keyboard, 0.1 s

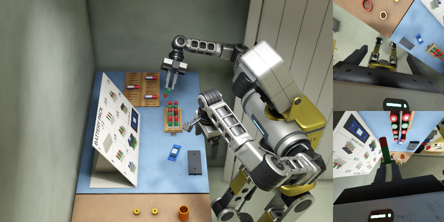R 20 1297 1478, -21 56 -80, 96 29 -5, 17. L 140 1149 1011, 0 100 0, -36 0 93, 110. Base. Camera 1484, 0 70 71, 100 0 0

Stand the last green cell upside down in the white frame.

R> d6 f2 s9 k3 e3 l2 x4
